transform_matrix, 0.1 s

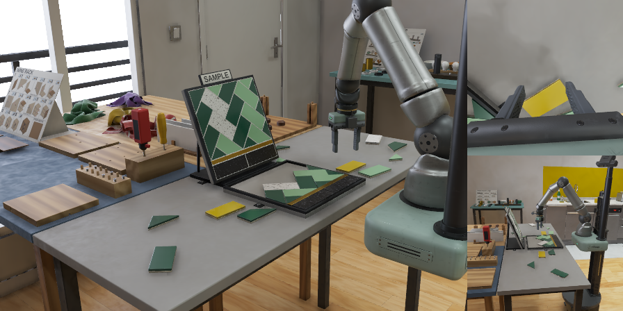R 431 -238 58, 0 0 -100, -56 -83 0, 65. Base. Camera -406 1235 581, 64 -70 -31, -74 -67 -3
matrix: 0.829 -0.559 0.000 0.431 -0.559 -0.829 0.005 -0.238 -0.003 -0.004 -1.000 0.058; gripper: 0.065
base: 0.000 0.000 0.000

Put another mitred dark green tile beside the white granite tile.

matrix: 0.689 -0.725 0.000 0.420 -0.725 -0.689 0.004 -0.297 -0.002 -0.003 -1.000 0.058
